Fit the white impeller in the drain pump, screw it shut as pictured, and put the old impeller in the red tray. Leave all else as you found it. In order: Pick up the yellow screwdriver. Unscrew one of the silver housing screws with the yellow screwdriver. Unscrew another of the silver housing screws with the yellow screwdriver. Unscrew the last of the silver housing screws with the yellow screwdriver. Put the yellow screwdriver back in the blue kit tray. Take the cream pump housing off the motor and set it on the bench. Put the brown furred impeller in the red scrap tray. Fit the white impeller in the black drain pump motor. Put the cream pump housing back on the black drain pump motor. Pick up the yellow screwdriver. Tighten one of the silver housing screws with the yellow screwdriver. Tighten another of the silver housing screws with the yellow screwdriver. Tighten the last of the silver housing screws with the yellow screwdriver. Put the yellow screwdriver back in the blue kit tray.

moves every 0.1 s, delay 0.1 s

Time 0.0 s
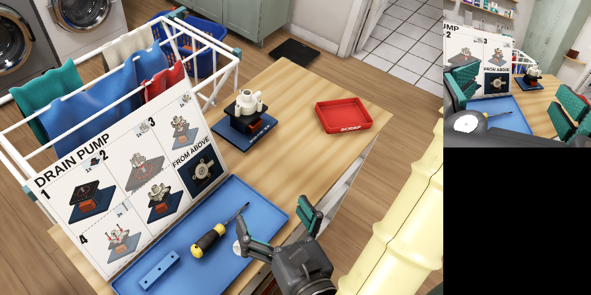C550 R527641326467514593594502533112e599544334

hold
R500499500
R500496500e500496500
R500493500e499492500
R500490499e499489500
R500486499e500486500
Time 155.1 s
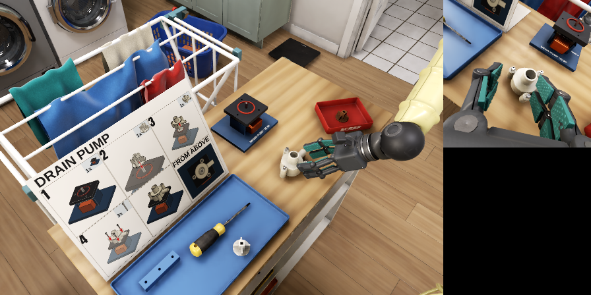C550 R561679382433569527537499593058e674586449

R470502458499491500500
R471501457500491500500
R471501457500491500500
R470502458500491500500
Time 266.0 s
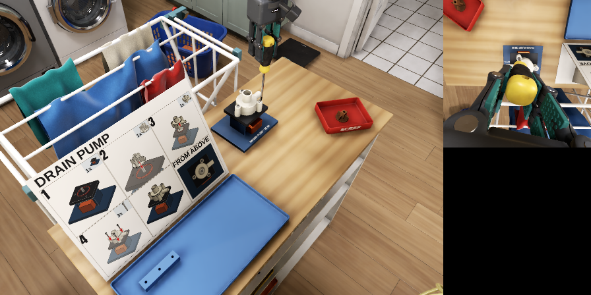C550 R530628436500600500415500447030e642526442

R498502502501500500500
R498505501
R499508500500501500500
R501505500500506500500
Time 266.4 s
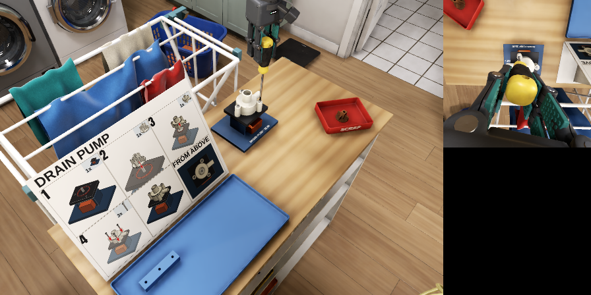C550 R529630437500600501415501447030e641527442

R503504500500514500500
R505504500500527500500
R507504499500538500500e502490497
R508504497499545500500e502488496
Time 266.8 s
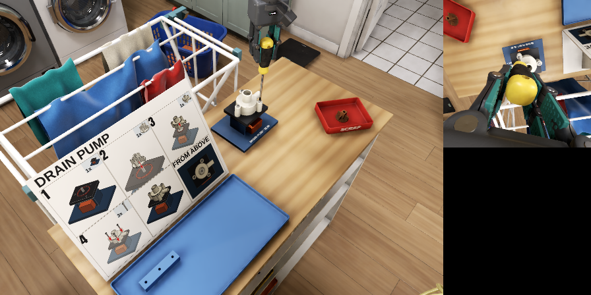C550 R531630437500600501403500476030e641526442

R508504496499549500500
R507504495499550500500
R506504494499550500500
R505504494498550500500
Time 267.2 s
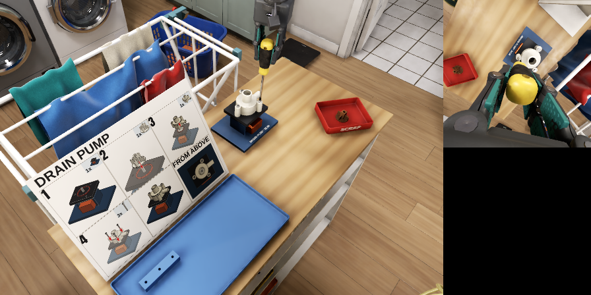C550 R534630436499600501412499547030e642519440

R504504493498551500500e490479489
R503504492498551499500e487476487
R502503492499551499500e487481488
R501503491498552499500e487483488
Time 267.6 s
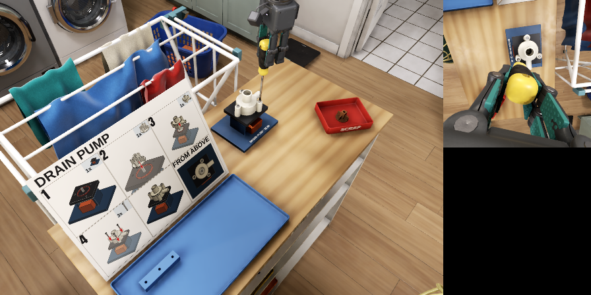C550 R535630433499600501469499595030e639511435

R500503492498552499500
R499503491498552499500
R497503491498554499500
R496503492498555500500e478482482
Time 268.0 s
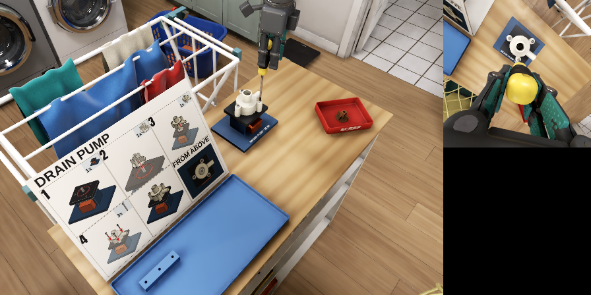C550 R535630430499600502546499589030e633502429

R495503493497556500500e476482479
R493503494497557500500
R492503496498557500500
R492503498498558500500
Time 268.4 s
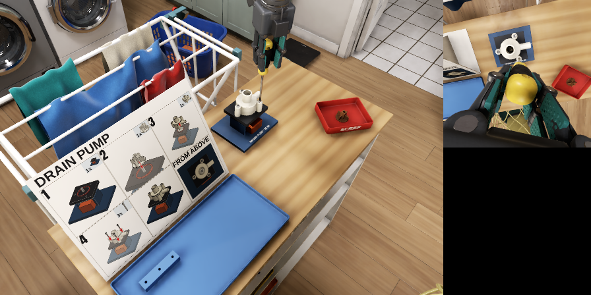C550 R532630429500600501597500523031e622492419

R493503500498558501500e472487475
R493503502499558501500e471488473
R494502504499558500500e471490472
R495500505499558500500e472490470
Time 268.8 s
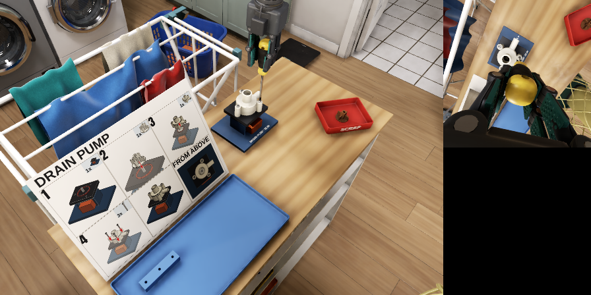C550 R529630429499600500580501440030e610486407

R497496504500543500500e482492479
R500493502500519499500e496495492
R503493498500489499500e510500508
R503497495500462500500e521506521
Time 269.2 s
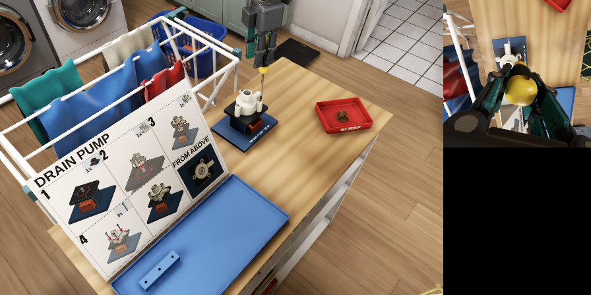C550 R528629431500600500544500410030e603482399

R504500495500447500500
R506500495500444500500
R507500496500444500500
R508499497500443500500e529517529
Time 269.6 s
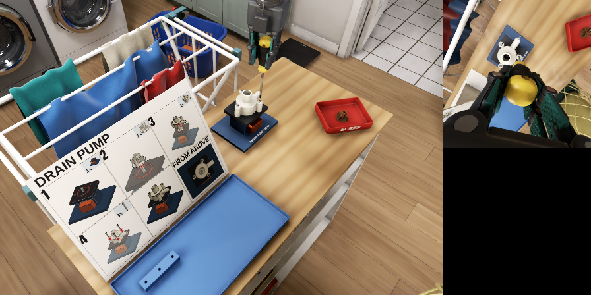C550 R530628429500600500595500469030e614486410

R508499499499444500500e527518527
R508500500499443500500e527521527
R507501502500444500500
R506500504500445500500
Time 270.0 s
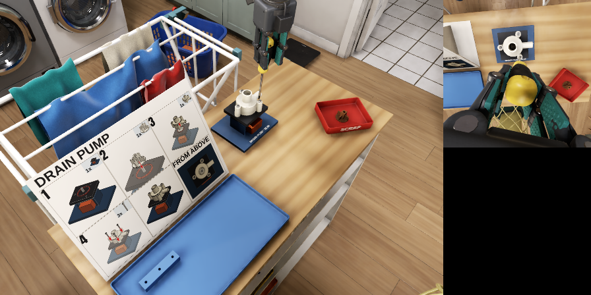C550 R533628428500600499585500553030e626494422

R505500505500446500500
R504500506500448500500
R503500506500449500500
R501500507500448500500
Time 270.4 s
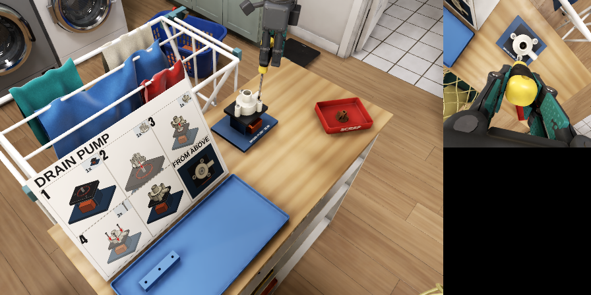C550 R536628431500600499519501598030e636504431

R500500507500448500500e510517511
R499500507500450500500
R497500506500450500500
R495500505501450500500
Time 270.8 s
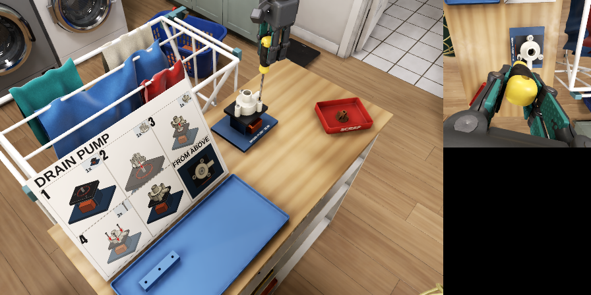C550 R536629434500600499444501583030e641513437

R494500505501451500500
R494500503500450500500
R493500502500450500500
R492499501500450500500
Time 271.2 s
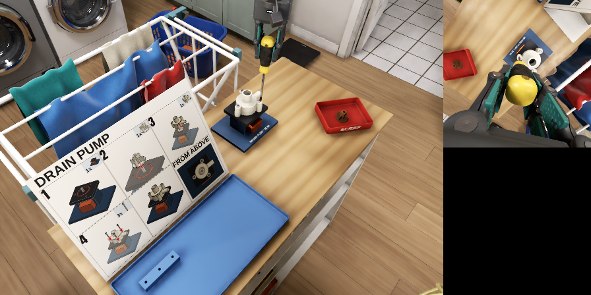C550 R533629436500600500402500520030e642520440

R492500499500449500500
R493500498500452500500
R496500498500471500500
R498499499500490500500
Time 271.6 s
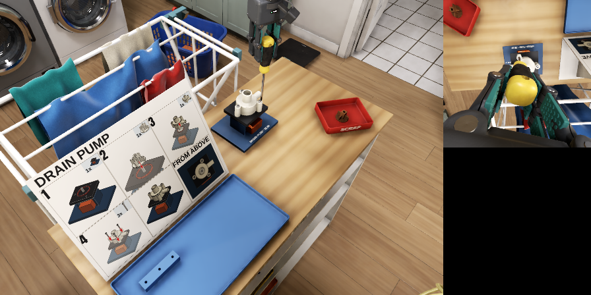C550 R530629436500600500413500451030e641525442

R500499499
hold
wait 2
R499500500
R498502501
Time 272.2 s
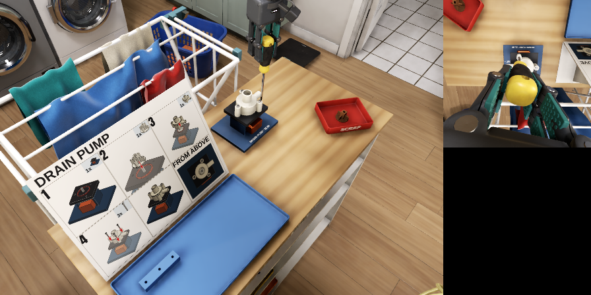C550 R530629436500600500415500448030e641526442

R498506501
R499508500500501500500
R501506500500507500500
R503504500500514500500
